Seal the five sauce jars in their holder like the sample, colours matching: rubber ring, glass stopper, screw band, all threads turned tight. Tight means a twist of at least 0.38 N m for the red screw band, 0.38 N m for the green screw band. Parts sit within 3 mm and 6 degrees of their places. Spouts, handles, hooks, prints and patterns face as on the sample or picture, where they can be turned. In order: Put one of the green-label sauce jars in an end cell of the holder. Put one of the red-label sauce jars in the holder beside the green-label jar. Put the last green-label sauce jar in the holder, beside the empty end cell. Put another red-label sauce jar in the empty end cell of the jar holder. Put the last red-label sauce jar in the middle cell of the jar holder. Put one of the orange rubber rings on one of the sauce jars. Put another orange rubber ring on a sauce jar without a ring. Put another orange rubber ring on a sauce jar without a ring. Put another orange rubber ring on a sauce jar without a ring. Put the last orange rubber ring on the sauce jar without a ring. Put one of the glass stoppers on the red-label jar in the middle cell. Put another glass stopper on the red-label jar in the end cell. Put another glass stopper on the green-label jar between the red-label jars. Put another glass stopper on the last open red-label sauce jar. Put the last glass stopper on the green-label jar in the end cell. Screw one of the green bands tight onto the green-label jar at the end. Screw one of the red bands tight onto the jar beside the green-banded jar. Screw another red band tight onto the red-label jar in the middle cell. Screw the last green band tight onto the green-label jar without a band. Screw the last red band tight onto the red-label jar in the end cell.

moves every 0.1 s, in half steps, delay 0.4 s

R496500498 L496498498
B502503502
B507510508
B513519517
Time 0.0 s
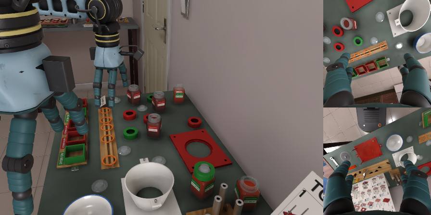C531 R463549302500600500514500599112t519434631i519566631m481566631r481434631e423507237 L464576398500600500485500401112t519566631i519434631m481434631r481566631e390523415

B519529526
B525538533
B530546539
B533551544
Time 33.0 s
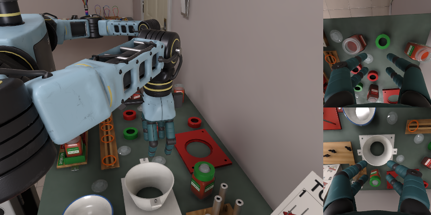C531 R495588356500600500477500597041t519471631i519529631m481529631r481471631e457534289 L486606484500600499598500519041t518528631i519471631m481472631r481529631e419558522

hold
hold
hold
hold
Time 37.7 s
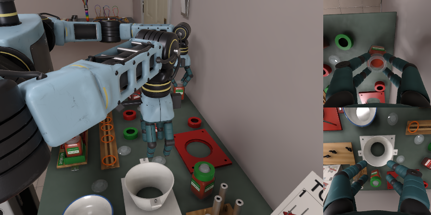C531 R495588356500600500477500597041t519471631i519529631m481529631r481471631e457534289 L518607489500600500598500521026t519520630i519479631m481480630r481520630e442557505

L424466384497492501500m500518493
L424468384497492501500e508486493
L424470384499490502500e516476486
L423470381499490502500e521470479
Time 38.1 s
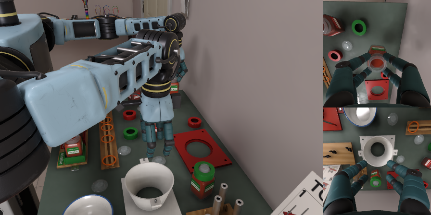C531 R495588356500600500478500597041t519471631i519529631m481529631r481471631e457534290 L509598474501600500597499526024t519520630i519479630m481481630r481520630e440556507

L423470381499490502500e526462475
L423470381499490502500e527462469
L422470383499490502500
L422472383499490502500
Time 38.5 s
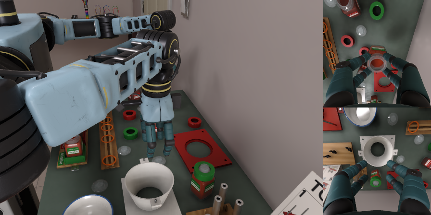C531 R495588356500600500478500597041t519471631i519529631m481529631r481471631e457534290 L498593456501600500595499531024t519520630i519479630m481481630r481520630e442553506

L423474381497490501500e538466441
L426482387497492501500e535464444
L433494397497492501500e532470444
L444506419499494502500e527482451
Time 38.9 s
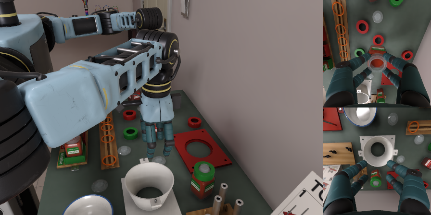C531 R495588356500600500478500597041t519471631i519529631m481529631r481471631e457534290 L486589438501600500593499536024t519520630i519479630m481481630r481520630e447548500

L461520443
L477522466
hold
hold
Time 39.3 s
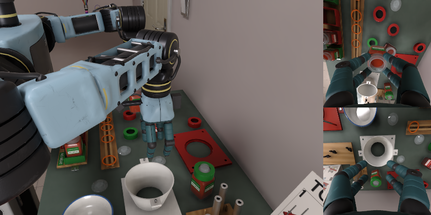C531 R495588356500600500477500597041t519471631i519529631m481529631r481471631e457534290 L475586421501600500592499540024t519520630i519479630m481481630r481520630e452543492

hold
L496498500
Lt499488496i501521492m501518493r501481493
Li501521492m501518493r501481493
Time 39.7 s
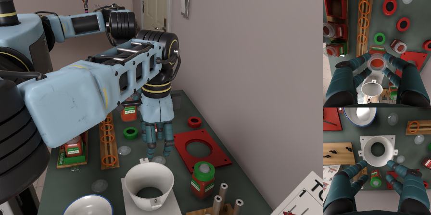C531 R495588356500600500478500597041t519471631i519529631m481529631r481471631e457534290 L472589415500600500591500541024t519520630i519479630m481481630r481520630e453544489

Li501521492m501518493r501481493 B496500500
Li501521492m501518493r501481493 B486500500
Li501521492m501518493r501481493 B471500500
Li501521492m501518493r501481493 B457500500
Li502521492m502518493r502481493 B446500500
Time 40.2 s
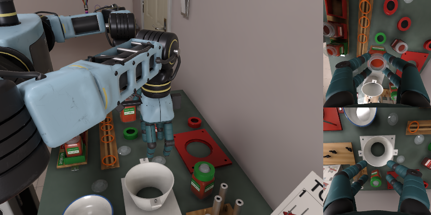C531 R495588356500600500478500597041t519471631i519529631m481529631r481471631e457534289 L472590415500600500591500541024t519520630i519479630m481481630r481520630e453544489

L491496500i502521492m502518493r502481493 B440500501
Li502521492m502518493r502481492 B440500501
Li502521492m502518493r502481492 B444500500
Li502521492m502518493r502481492 B453500500
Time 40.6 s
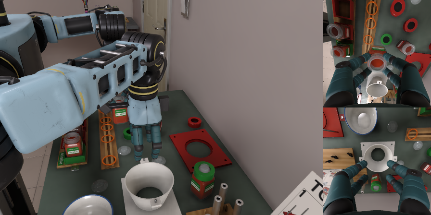C531 R483588352500600500477500597041t519471631i519529631m481529631r481471631e440534285 L459590412500600500591500541024t519520630i519479630m481481630r481520630e437544485

Li502521492m502518493r502481493 B465500500
Li502521491m502518493r502481492 B480500500
Li502521491m502518493r502481492 B493503500
Li502521491m502518492r502481492 B500512500
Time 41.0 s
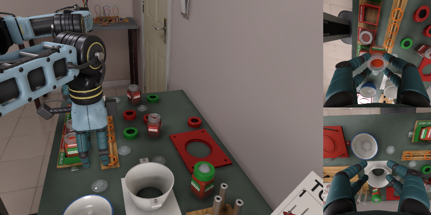C531 R458588346500600500477500597041t519471631i519529631m481529631r481471631e418534280 L434589406500600500591500541024t519520630i519479630m481481630r481520630e414544479

Li502521491m502518492r502481492 B501526500
Li502521491m502518493r502481492 B500540500
Li502521491m502518493r502481492 B500552500
Li502521491m502518493r502481492 B500559500
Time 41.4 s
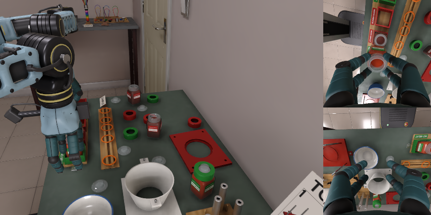C531 R451588345500600500477500597041t519471631i519529631m481529631r481471631e413534280 L427590404500600500591500541024t519520630i519479630m481481630r481520630e409544480

Li502521491m502518493r502481492 B500562500
Li502521491m502518493r502481492 B500560500
Li502521491m502518493r502481492 B500555500
Li502521491m502518493r502481492 B500545500
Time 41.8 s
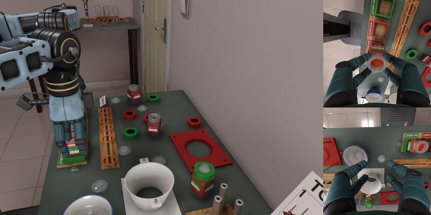C531 R447588363500600500477500597041t519471631i519529631m481529631r481471631e408533300 L423590422500600500591500541024t519520630i519479630m481481630r481520630e403544500

Li502521491m502518493r502481492 B500533500
Li502521491m502518493r502481492 B500519500
Li502521491m502518492r502481492
Li503521491m503518492r503481492
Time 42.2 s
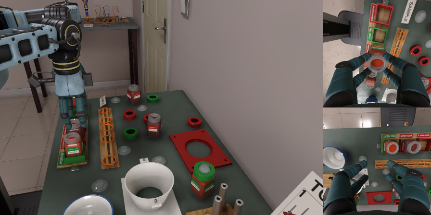C531 R441588387500600500477500597041t519471631i519529631m481529631r481471631e402534322 L417590446500600499591500541024t519520630i519479630m481481630r481520630e398544521

Li503521491m503518493r503481492
Li503521491m503518493r503481492
Lt498488496i503521491m503518493r503481492
Li503521491m503518493r503481492
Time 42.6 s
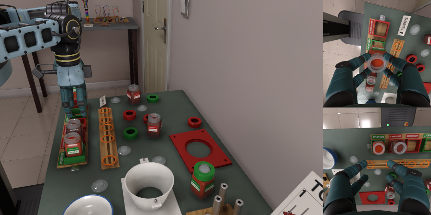C531 R439588394500600500477500597041t519471631i519529631m481529631r481471631e401534327 L415590453500600499591500541024t519520630i519479630m481481630r481520630e397544526

Li503521491m503518493r503481492
Lt499488496i503521491m503518492r503481492
Li503521491m503519492r503481492
Li503521491m503519492r503481492
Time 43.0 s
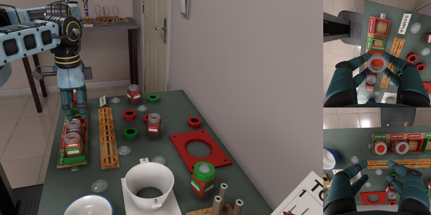C531 R439588393500600500477500597041t519471631i519529631m481529631r481471631e401534327 L416590452500600500591500541024t519520630i519479630m481481630r481520630e397544526

Li503521491m503518492r503481492
Li503521491m503518492r503481492
Li503521491m503518492r503481492
Li503521491m503519493r503481492
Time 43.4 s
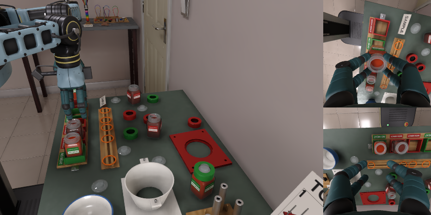C531 R439588393500600500477500597041t519471631i519529631m481529631r481471631e401534327 L416590452500600500591500541024t518520630i519479630m481480630r481520630e397544526

L497508501i503521491m503519493r503481492
L496528503i503521491m503518493r503481492
L496550503i503521491m503519492r503481492
L496566503i503521491m503519492r503481492
L498568504i503521491m503519492r503481492
